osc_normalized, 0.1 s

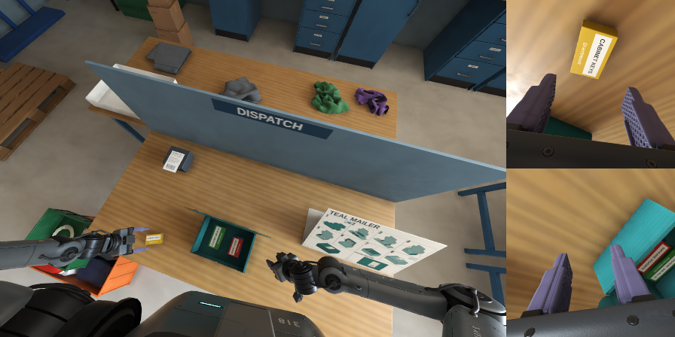R 130 -96 924, 5 33 -94, -60 77 24, 44. L 107 492 890, 13 -31 -94, 93 38 0, 73. Base. Head 10 69. Camera 215 10 1720, 36 6 -93, 18 -98 0

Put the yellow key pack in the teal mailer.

[0.000, 0.000, 0.000, 0.000, 0.000, 0.000, 0.06, -0.020, 0.048, -0.050, -0.004, 0.006, -0.045, -0.56, 0.000, 0.000, 0.000, 0.000, 0.000]
